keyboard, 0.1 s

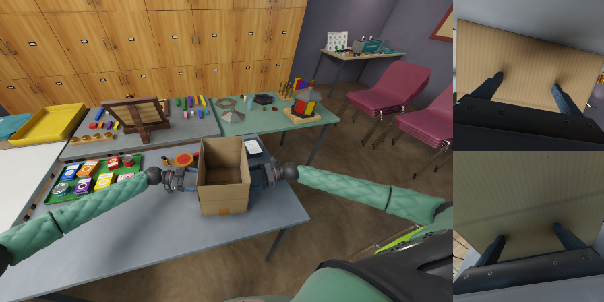R 102 664 514, -98 21 -4, -4 0 100, 100. L -132 664 505, 98 20 4, -4 -1 100, 100. Base. Camera 751, 0 68 73, 100 0 0

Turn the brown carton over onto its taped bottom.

R> d6 r4 w1 z10 L> a7 r4 x20
